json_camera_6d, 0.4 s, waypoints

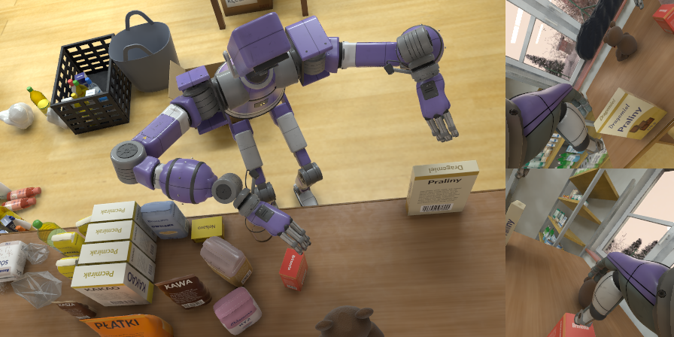R 109 184 1177, 53 66 54, 60 16 -78, 73, tips 15 3 125, 21 91 126, 4 91 125, -12 92 122. L 484 -107 1138, 60 55 58, 13 -78 61, 59, tips 15 -10 125, 21 -84 125, 4 -83 125, -13 -84 121. Camera 1303, -20 -53 -83
{"right": {"position": [0.109, 0.184, 1.177], "rotation": [0.602, -0.736, 0.310, 0.601, 0.161, -0.783], "gripper": 0.073, "thumb": [0.015, 0.003, 0.125], "index": [0.021, 0.091, 0.126], "middle": [0.004, 0.091, 0.125], "ring": [-0.012, 0.092, 0.122]}, "left": {"position": [0.484, -0.107, 1.138], "rotation": [-0.791, 0.289, 0.540, 0.130, -0.783, 0.608], "gripper": 0.059, "thumb": [0.015, -0.010, 0.125], "index": [0.021, -0.084, 0.125], "middle": [0.004, -0.083, 0.125], "ring": [-0.013, -0.084, 0.121]}}

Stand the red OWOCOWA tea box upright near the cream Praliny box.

{"right": {"position": [0.109, 0.238, 1.231], "rotation": [0.381, -0.664, 0.644, 0.895, 0.090, -0.437], "gripper": 0.074, "thumb": [0.015, 0.002, 0.125], "index": [0.021, 0.091, 0.126], "middle": [0.004, 0.091, 0.125], "ring": [-0.012, 0.092, 0.122]}, "left": {"position": [0.484, -0.107, 1.138], "rotation": [-0.791, 0.289, 0.540, 0.129, -0.783, 0.609], "gripper": 0.059, "thumb": [0.015, -0.010, 0.125], "index": [0.021, -0.084, 0.125], "middle": [0.004, -0.083, 0.125], "ring": [-0.013, -0.084, 0.121]}}
